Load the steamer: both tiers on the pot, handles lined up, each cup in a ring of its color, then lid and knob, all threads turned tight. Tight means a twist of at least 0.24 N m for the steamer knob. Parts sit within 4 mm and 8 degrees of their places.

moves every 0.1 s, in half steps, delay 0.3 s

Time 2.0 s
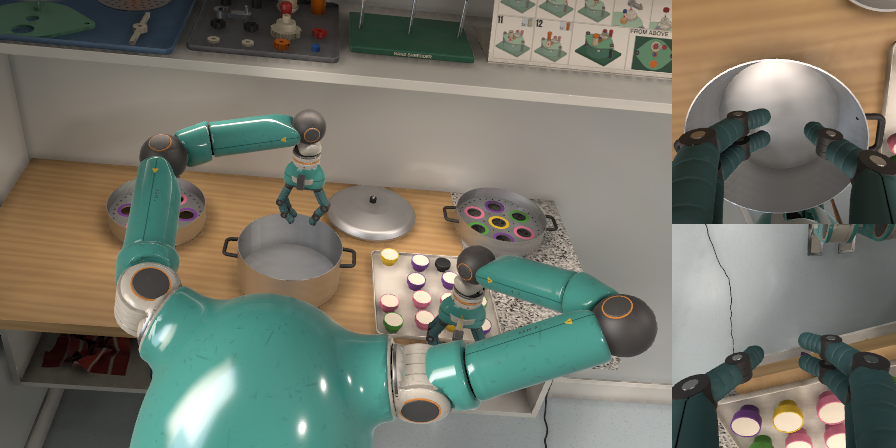C538 R585763490501600500402501521028t500474645i512520646m488520646e626679433 L503741564500600500598500479028t500526645i512481646m488481646e433694540

Rt500497502i500504501m500504501 Lt500504502 B506525534
Ri500507502m500507502 B508529540
R498498499 Li500497501m500497501 B508531543
B508530542
B507526536
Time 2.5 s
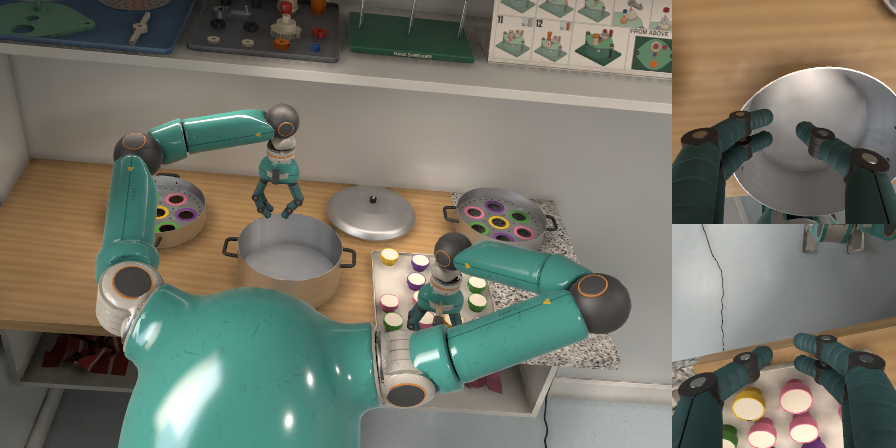C538 R572763500500600500401500514021t500480645i512518646m488518646e620680444 L485741568500600500599500487022t500521645i512481646m488481646e420694539

B506519528
B503511517
hold
hold
hold
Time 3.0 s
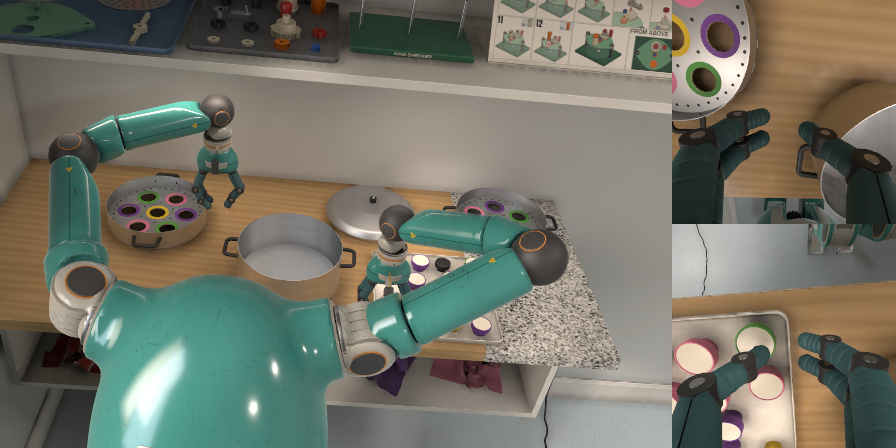C538 R549762516501600500400501500025t500478645i512521646m488521646e603679468 L453741572501600500600499500026t500522645i512479646m488479646e392694534

hold
hold
hold
hold
R501496503502488501500 L511500505503500499500
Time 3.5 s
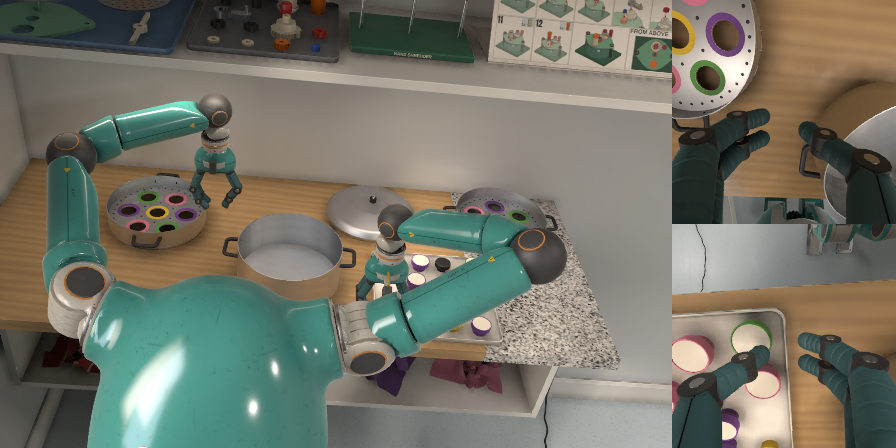C538 R549762516501600500400501500025t500478645i512521646m488521646e602680470 L453741571500600500600500501026t500522645i512479646m488479646e390694533

R499490509504472501500 L519502511507498500500
R500484514506456499500 L529504517511496502500
R501480517506446499500 L538504523513496502500
R499476519508438498500 L545504526516496501500
R498474521509434497500 L552504530518494502500
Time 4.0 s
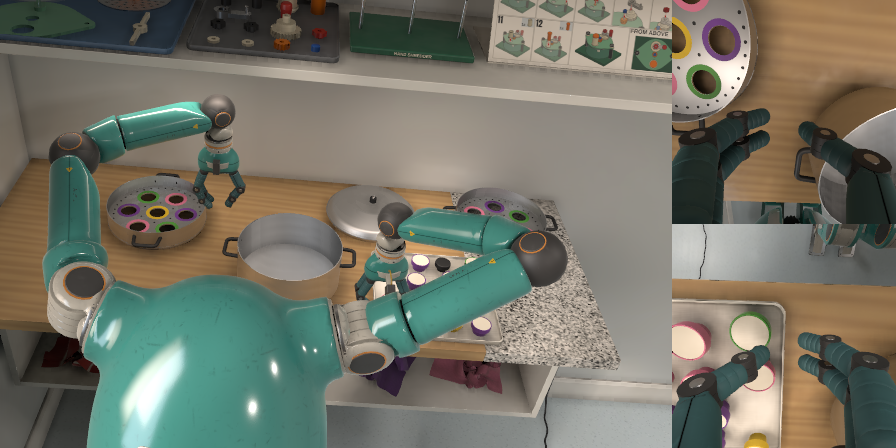C538 R549761518500600502401500486025t500478645i512521646m488521646e602681469 L456741573500600503600500502026t500522645i512479646m488479646e392694533

R498476521509436497500 L555506532519494503500
R501476520509436497500 L560506533521494502500
R501476520509434494500 L560506533522494500500
R499474519510434492500 L558506532522494500500
R498476521510434492500 L557506533519496501500
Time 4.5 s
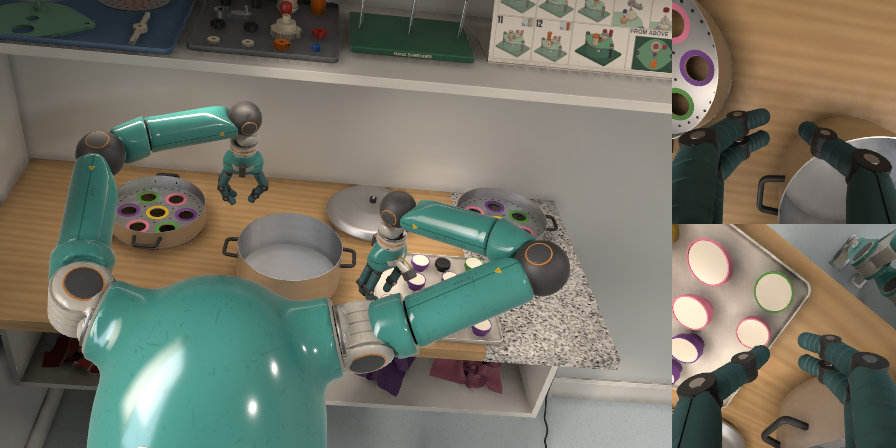C538 R549755523499600510425506434025t500478645i512521646m488521646e605686470 L469743581497598519600502507026t500522645i512479646m488479646e403693536

R498476521510436492500 L552504530519496501500
R499478519508438491500e510528514 L544504524517496499500
R498478518509444489500e508524513 L537504520514496500500
R498484513507456493500e503514509 L528504516510496499500
R498488511506468494500e502506504 L519502511507498500500
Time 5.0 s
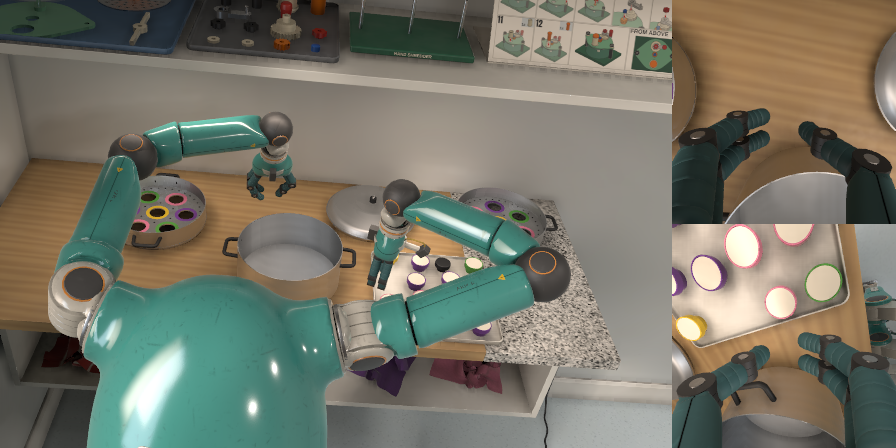C538 R548748529498598517477516404025t500478645i512521646m488521646e607690471 L484744590495593536599501512026t500522645i512479646m488479646e419694537

R499496504502484497500e501502503 L510500507
hold
R500498500
hold
hold
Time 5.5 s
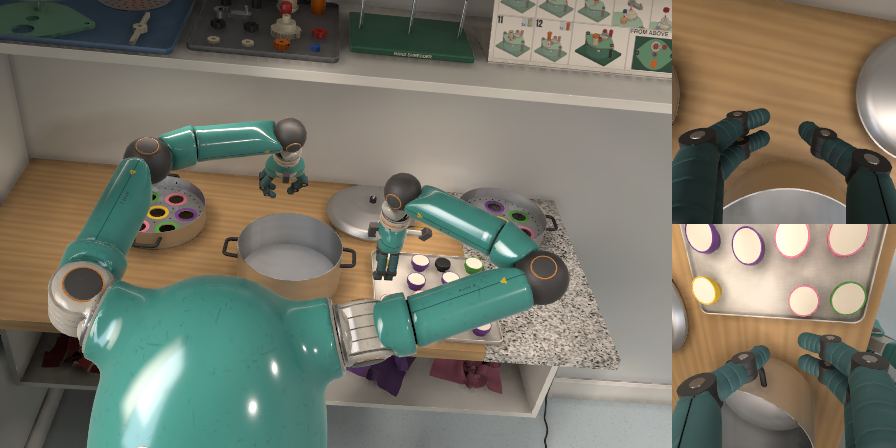C538 R548745532497598521507521403025t500478645i512521646m488521646e608694473 L489744594494591542599500514026t500522645i512479646m488479646e426694536

B500502501
B500506504
B499512507
B499517510
B499521513
B498525516
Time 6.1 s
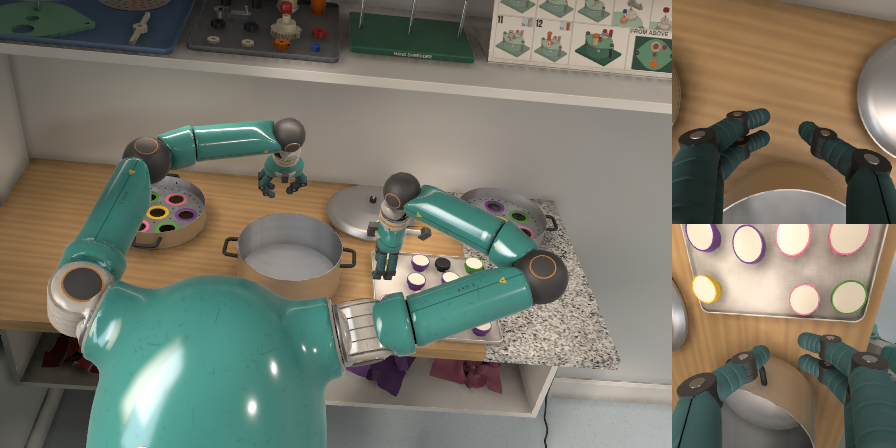C538 R547745532497598521507521403025t500478645i512521646m488521646e607694473 L488744594494591542599500514026t500522645i512479646m488479646e424694536

B498528518
B498531519
L498500499 B498533520
B497536522
B497537523
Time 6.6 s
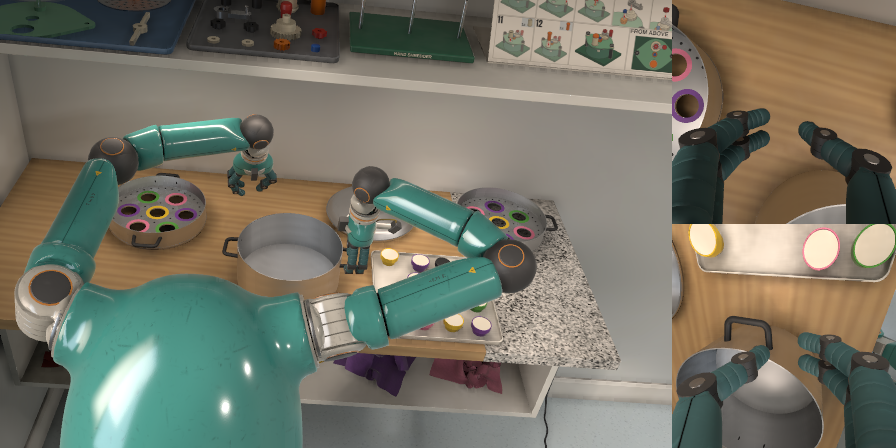C538 R530745535496598521512521403025t500478645i512521646m488521646e593694479 L468744593492591541598500519026t500522645i512479646m488479646e408694532

B497538524
B497537523
B497536523
B498536522
B498534521
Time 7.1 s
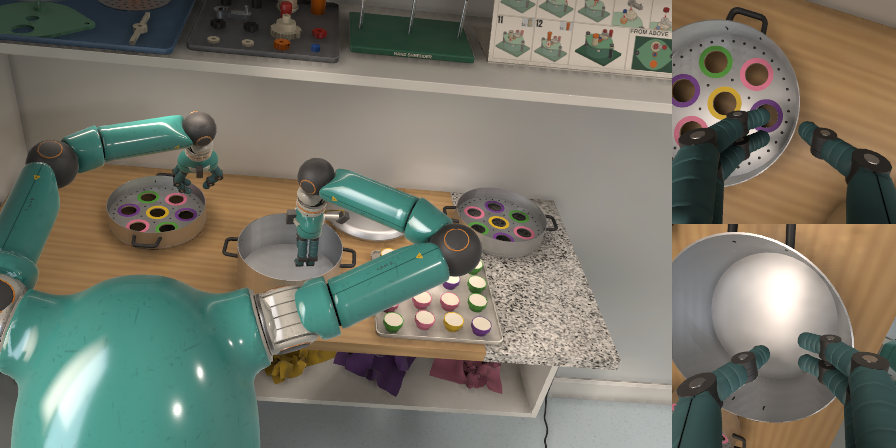C538 R502744537494598521520521404025t500478645i512521646m488521646e570694487 L435744590488591541596500527026t500522645i512479646m488479646e380694525

B498532520
B498528518
B498524515
B498520513
B499517510
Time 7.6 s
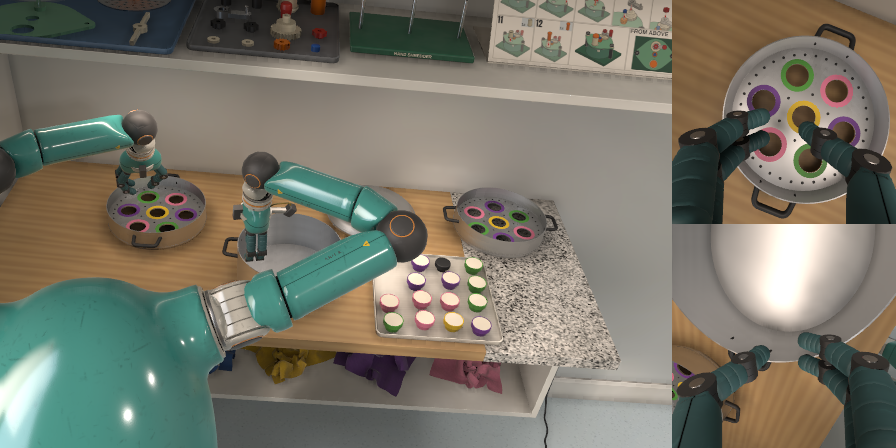C538 R475744537493598520528521406025t500478645i512521646m488521646e547694493 L404745585485591540594500535026t500522645i512479646m488479646e355694515

B500512507
B500507504
hold
hold
hold
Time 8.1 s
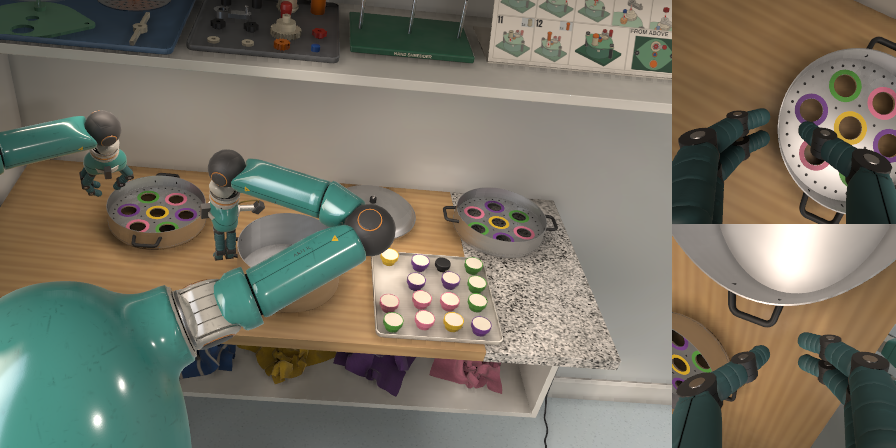C538 R461744536492598520532521408025t500478645i512521646m488521646e534694496 L388744581484591539592500539026t500522645i512479646m488479646e341694509

hold
hold
hold
hold
R495500518503488499500 L500504500
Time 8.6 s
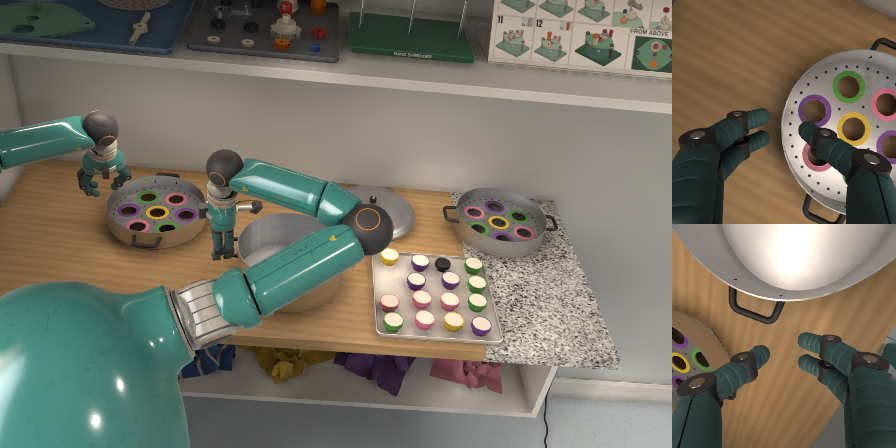C538 R460744536492598520532521408025t500478645i512521646m488521646e533694496 L387744581483591539592500540026t500522645i512479646m488479646e341694509

R488502540505472496500 L500508500
R481504564510458492500 L500512500
R476506580512448489500 L500512500
R473508588515440488500 L500514500
R472512592516436487500 L500516500
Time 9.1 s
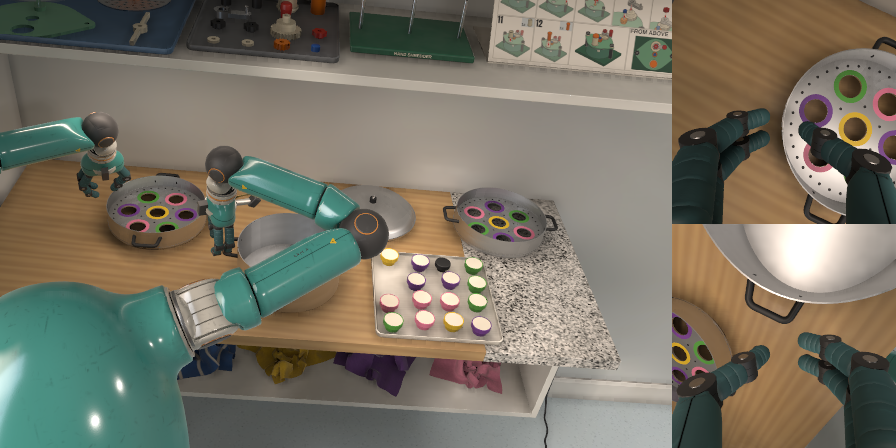C538 R458745542491597521545523414025t500478645i512521646m488521646e533701501 L387745581483591539592500540026t500522645i512479646m488479646e341695509

R474516593516436487500 L501518498
R472518592517438485500 L500516500
R472520592518438483500 L500516500
R472522592518436483500 L500518500
R474522593518436483500 L500518500
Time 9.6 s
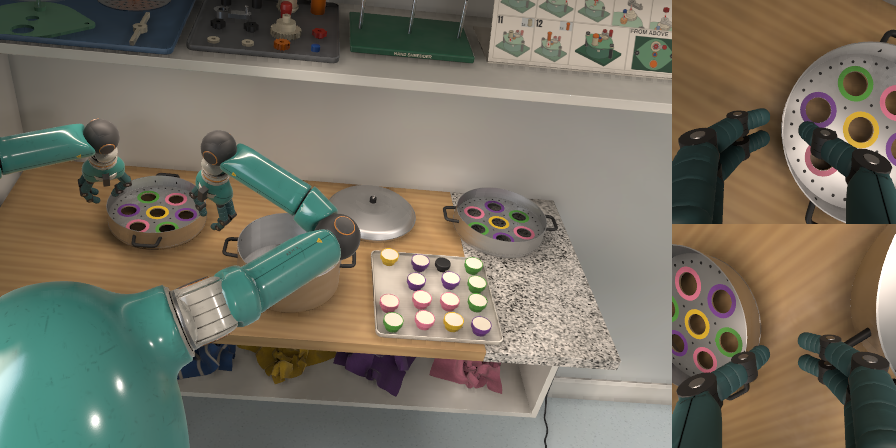C538 R452747566488595527586524454025t500478645i512521646m488521646e522718519 L387750580483591539592500540026t500522645i512479646m488479646e340697509

R474520593518438483500 L500514500
R475520589518442483500 L501512498
R477518581518446483500 L501510498
R482514563516458487500 L500508500
R487510544511472491500 L500506500
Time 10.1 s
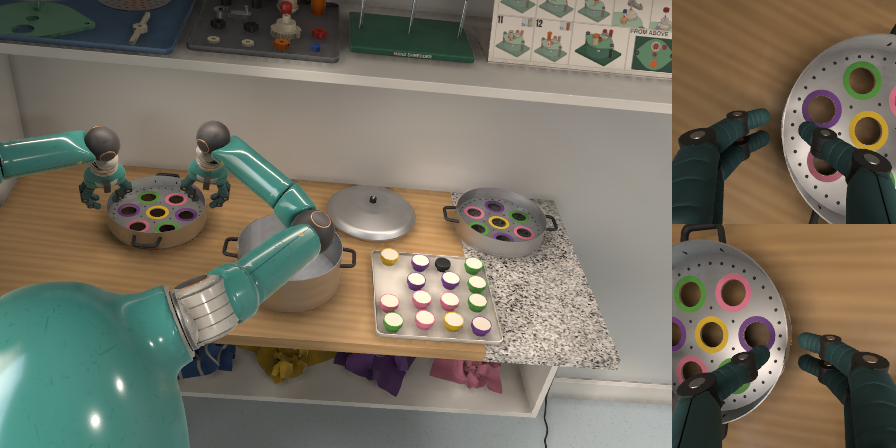C538 R444753591485593534599512512025t500478645i512521646m488521646e510724529 L387754581483591539592500540026t500522645i512479646m488479646e340699510

R494506523508486496500
hold
L500500500
R500498500500500500500
hold
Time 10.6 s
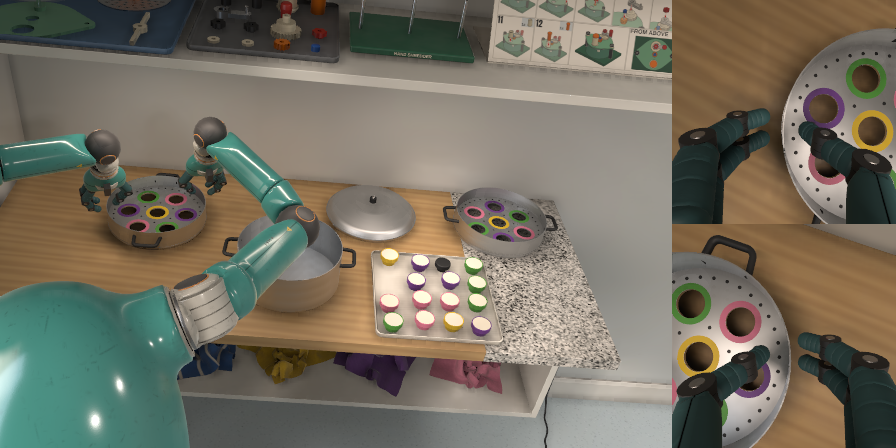C538 R441756604483591539592500540025t500478645i512521646m488521646e502726533 L387755580483591539592500540026t500522645i512479646m488479646e340700510

R500500500
R501502498 L500502500500498500500
R504512501t500504499i500498499m500498499 L501514498t500496499i500503499m500503499
R507524500t500501500i500501500m500501500 L502528497t500500501i500499500m500499500
R506530502t500503499i500498500m500498500 L501532498t500496499i500503499m500503499
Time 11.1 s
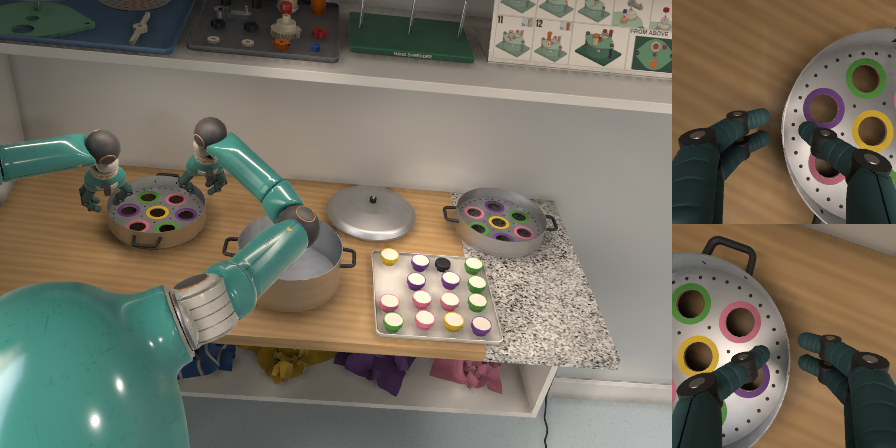C538 R441756604484591539592500540025t500478645i512521646m488521646e502726533 L387756580483591539592500540026t500522645i512479646m488479646e340700510

R503526499t500499501i500500501m500500501 L501526498t500501501i500500501m500500501
R500514500 L500514500t500501500
R500504500500498500500 L498506499
hold
hold
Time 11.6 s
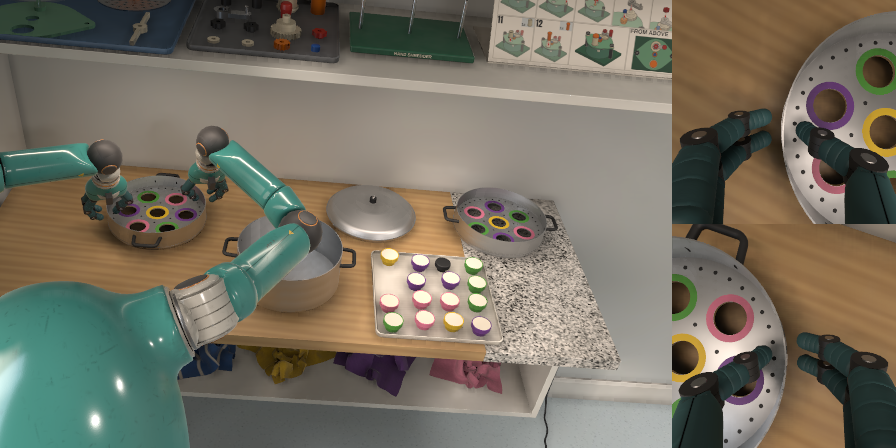C538 R442761604483591539592500540023t500480645i512520647m488520647e503728532 L387762580483591539592500540022t500520645i512481646m488481646e340703510

Rt500505500i500495500m500495500 Lt500496500i500505500m500505500
Rt500506500i500494500m500494500 Lt500495500i500506500m500506500
Rt500506500i500494500m500494500 Lt500495500i500506500m500506500
Rt500506500i500494500m500494500 Lt500495500i500506500m500506500
Rt500506500i500494500m500494500 Lt500495500i500506500m500506500
Rt500506500i500494500m500494500 Lt500495500i500506500m500506500
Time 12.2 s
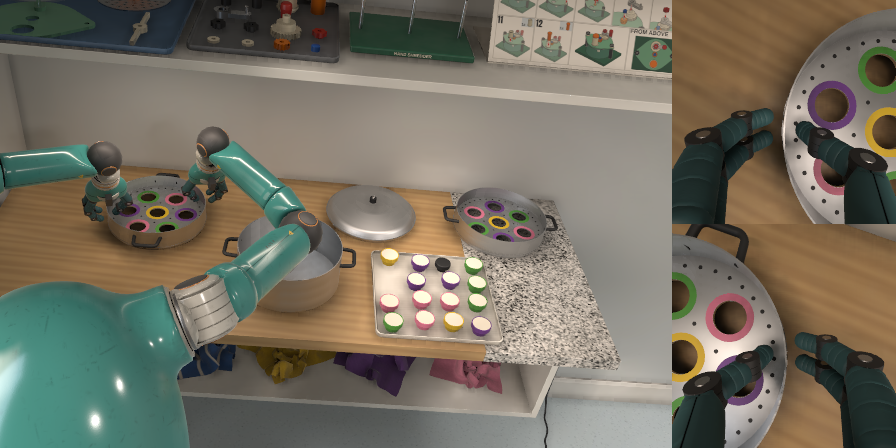C538 R442761604483591539591500541017t500483646i512517647m488517647e503728532 L387762580483591539592500540018t500518645i512483647m488483647e339703510

Rt500506500i500494500m500494500 Lt500495500i500506499m500506499
Rt500505500i500494500m500494500 Lt500495500i500506499m500506499
Rt500505498i500497498m500496498 Lt500495500
Rt500509495i500494496m500493496 L500498500t500498499i500502499m500501499
R500498500t500513492i500491495m500490494 L500496500t500494496i500506497m500504497
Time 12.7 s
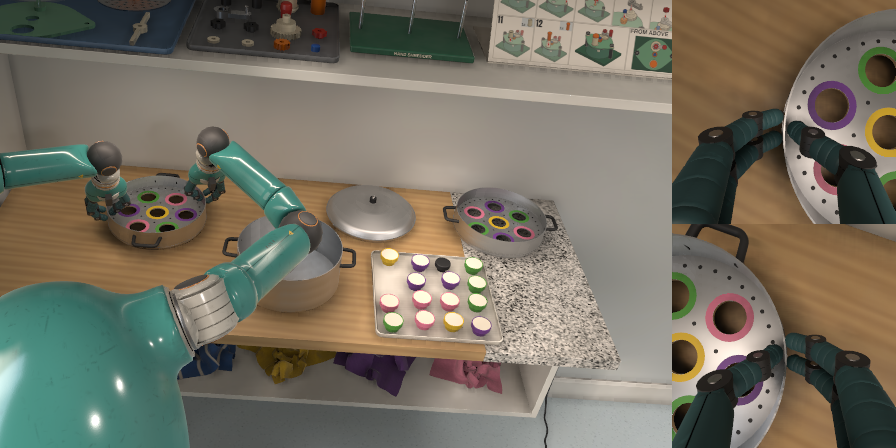C538 R442761604483591539591500541000t500491646i512508647m488509647e503728532 L387762580483591539591500540002t500511645i512492647m488492647e339703510

R500492500t500512493 L500492500t500489494i500509495m500508496
R501484498t500512494m500489495 L501486498t500488494i500510496
R504476486 L504476486i500509496
R508466469 L508468469
R514452454 L512454453
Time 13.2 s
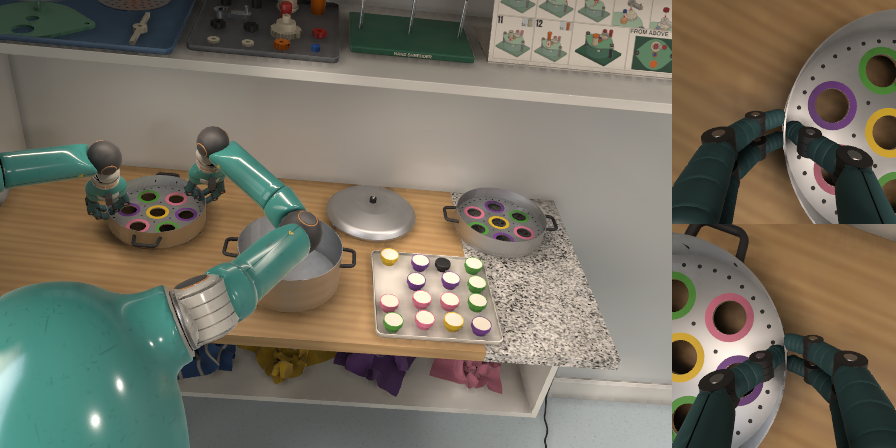C538 R442761604483591539591500541000t500493645i512507646m488508646e503728532 L387761580483591539591500540000t500509645i512494646m488495645e339703510

R516442443 L514442442
R519438438 L518436437
R521436437 L519438436
R519438438 L518440437
R516444443 L513446444
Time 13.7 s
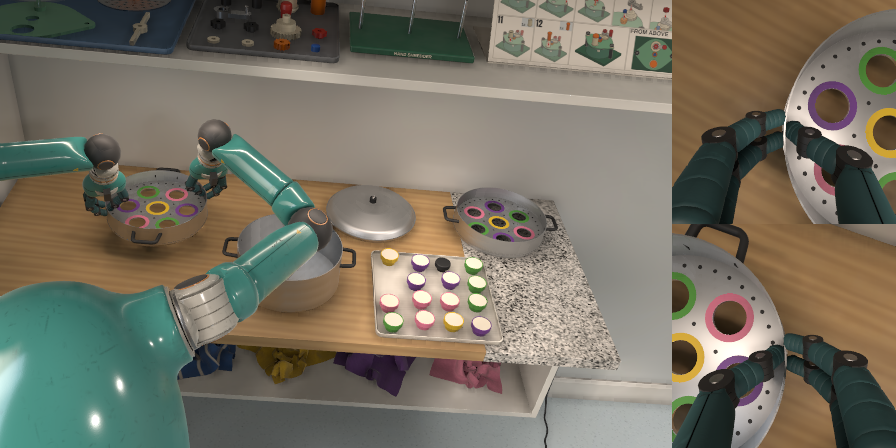C538 R444751595483591539591500541000t500493645i512506646m488507646e509723529 L390751571483590539592500540000t500509645i512494646m488495645e336696509

R513454456 L510456456
R511464469 L507466468
R506482484 L504484483
L502494494
R502500501
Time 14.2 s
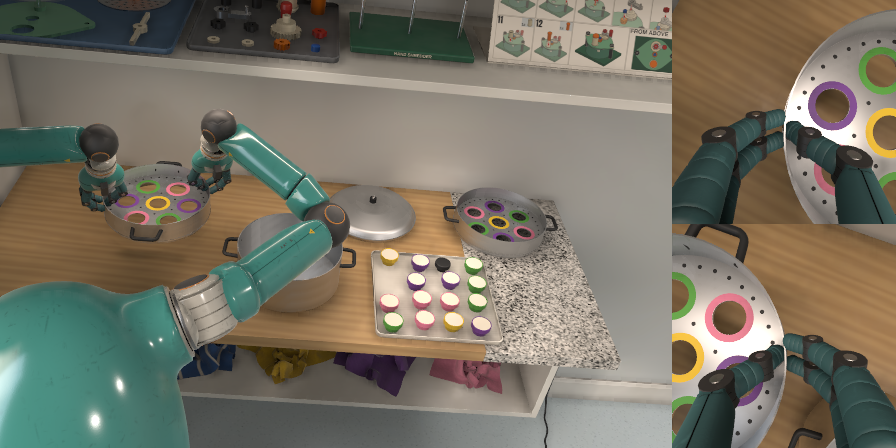C538 R448736580483591539591499541000t500493645i512506646m488507646e517715523 L394736556483590539592500540000t500509645i512494646m488496645e335686505

hold
L498500499
B500497499
B500493496
B501488493
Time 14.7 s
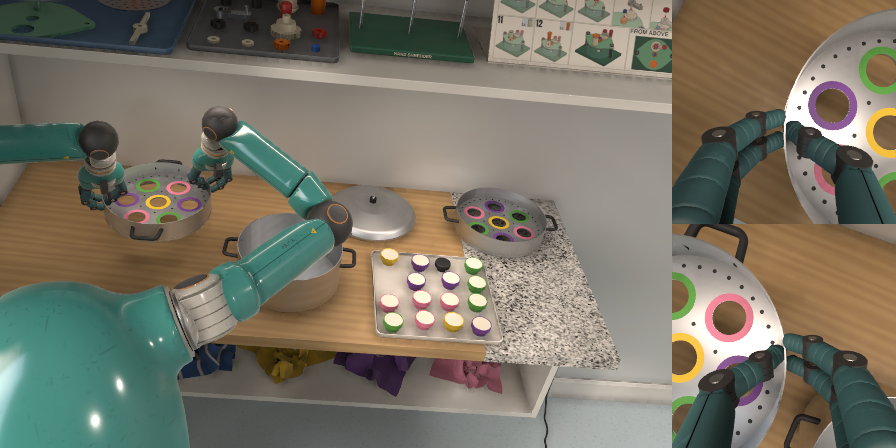C538 R449734577483591539591500541000t500493645i512506646m488507646e517713523 L395734554483591539591500540000t500509645i512494646m488496645e335685505

B501483490
B501479488
B501475486
B501472484
B501469483
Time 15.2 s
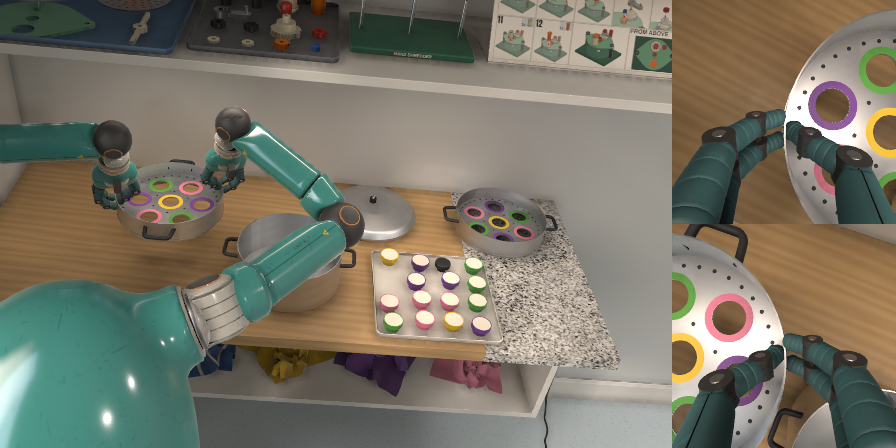C538 R458734578484591539592500539000t500493645i512506646m488507646e524713522 L403734556484591539592500538000t500509645i512494646m488496645e341685508

B501466481
B501464480
B501462479
B501462478
B501463478
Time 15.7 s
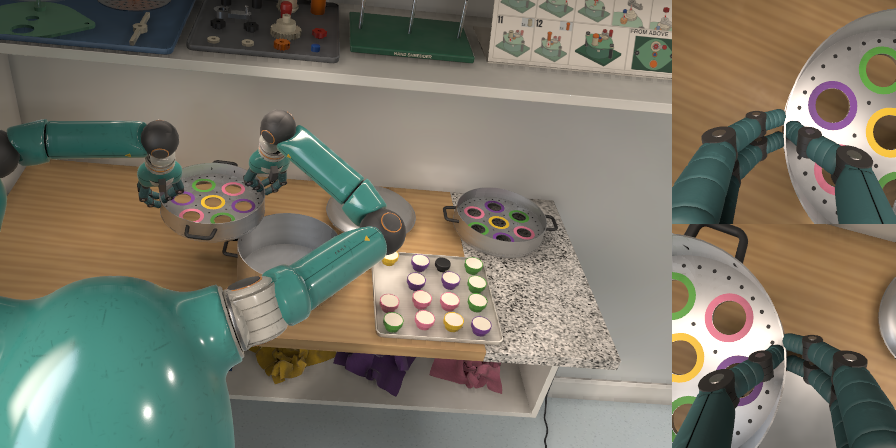C538 R483734580487591540594500533000t500493645i512506646m488507646e544713520 L427734561487591540595500532000t500509645i512494646m488496645e361685516

B501464479
B501465481
B501467482
B501469483
B500473484
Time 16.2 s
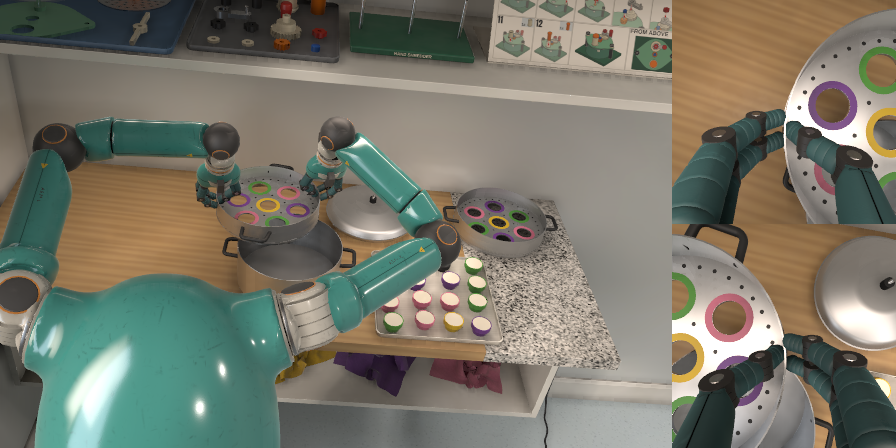C538 R515734579490591541597500525000t500493645i512506646m488507646e571713514 L458734565490591541597500525000t500509645i512494646m488496645e388685526

R498498499500502500500 Lt500488494i500509496m500505498 B500476486
B501481489
B501485492
B501489494
B500494497
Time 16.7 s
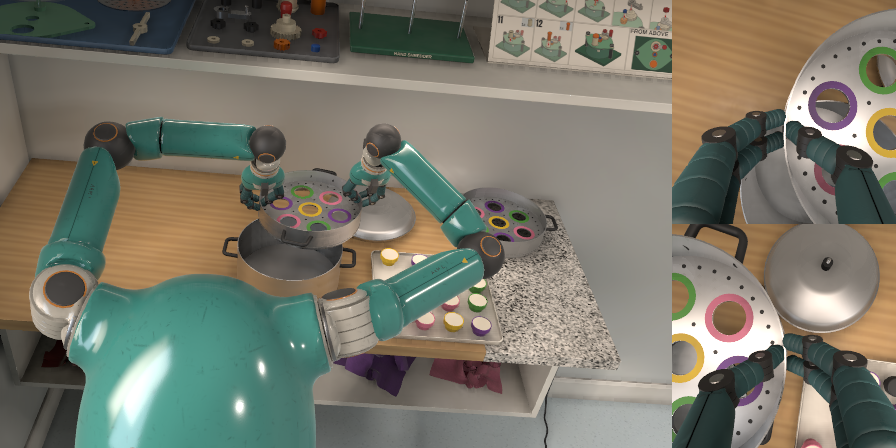C538 R539734577492591541598500519000t500493645i512506646m488507646e591713509 L480734566492591542598500519000t500509645i512494646m488496646e409685531

R500498500
hold
hold
hold
Rt500513494i500493498m500490496
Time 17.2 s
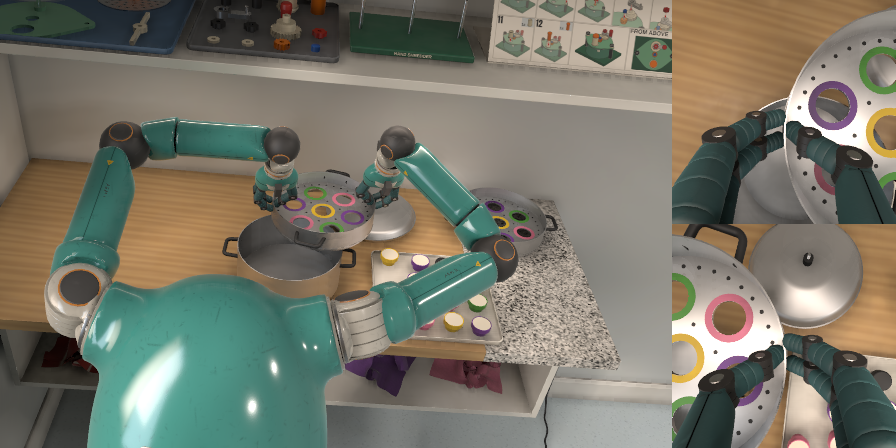C538 R544734576493591541599500517000t500493645i512506646m488507646e598713507 L486734566493591542598500517000t500509645i512494646m488496646e416685533

hold
hold
hold
R497500493500506500500 L497500505500506500500
R494498487500512500500 L492500509500512500500
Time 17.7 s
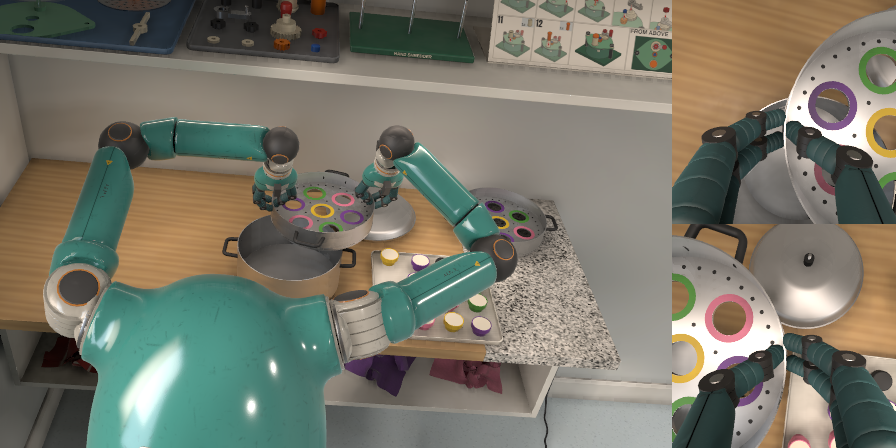C538 R544734576493591541599500517000t500493645i512506646m488507646e597713507 L486734566493591542598500517000t500509645i512494646m488495646e416685533

R491498482500516500500 L486498514500516500500
R488498478500520500500 L483498518500520500500
R486500474500522500500 L484498521500522500500
R486498474500522500500 L484500521500522500500
R483498474500522500500e492486509 L486500522500522500500
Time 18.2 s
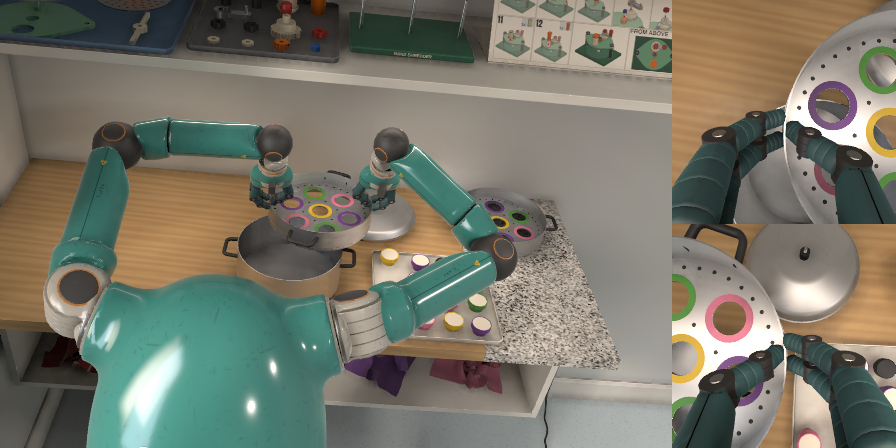C538 R543734573497591542600500508000t500493645i512506647m488507647e597713507 L484734568496591542600500508000t500509645i512494646m488495646e413686533

R483498474500522500500e494478506 L487500520500524500500
R482498473500524500500e493476507 L488498521501524498500
R482500473500524500500e488476511 L489500519500524500500
R479498474500522500500e488472511 L490498522500524500500
R478498476500522500500e486472514 L491500521500522500500
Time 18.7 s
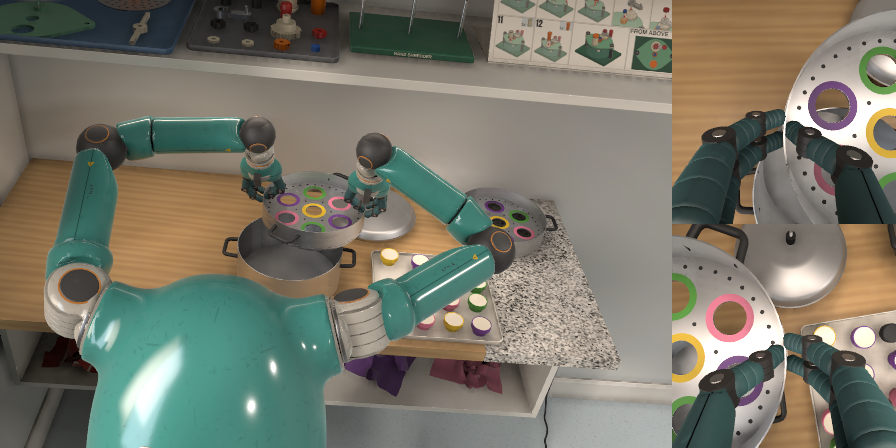C538 R539734566505591542599500487000t500493645i512506647m488507647e596710509 L480734574505591542599500487000t500509645i512494646m488495646e405688533

R478498476500524500500e481474518 L491500521501522498500
R476500474500522500500e481476518 L494498520501524498500e487504498
R475500476500522500500e478474519 L494500520500524500500e487514501
R475500476500522500500e474476521 L495500518500522500500e489518502
R474496478500524500500i500492496e471474522 L495494518501522498500e489506502
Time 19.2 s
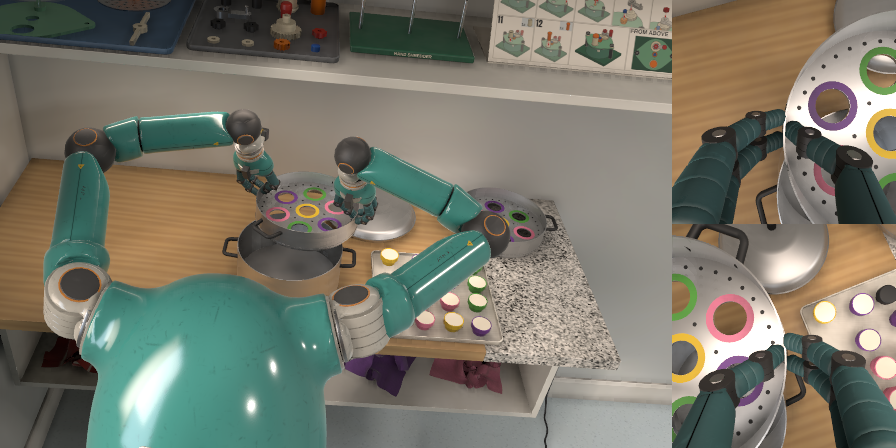C538 R534734559515590540594500466000t500493645i512506647m488507647e592703512 L478734580515591540594500466000t500508645i512494646m488495646e399690533

R472500477500524500500e471474522 L496500517500524500500e491510503
R471498478500522500500e469472521 L498500518500524500500e495510504
R471498478500522500500e468470519 L499500516500522500500
R470498480499522502500e466470518 L501498517500522500500
R470498480499524502500e466466516 L501498517500524500500
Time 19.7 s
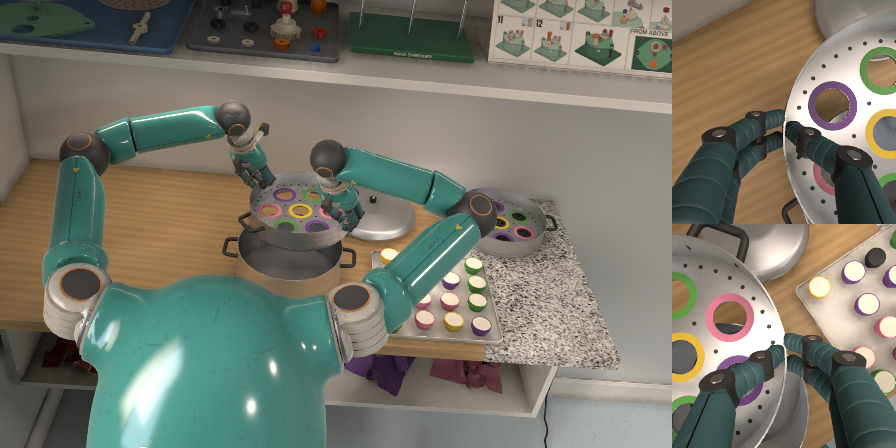C538 R527734553523590536584500446000t500493645i512506647m488507647e585696517 L477734585523591536584500446000t500508645i512494646m488495646e396694534

R470500480500524500500e461464515 L502500516500524500500
R469500482500522500500e460466514 L503500514501522498500
R469500482500522500500e458466513 L503500514501522498500
R468498483500522500500e457464510 L503498514502522501500
R467498485500522500500e456464509 L504498512502522501500
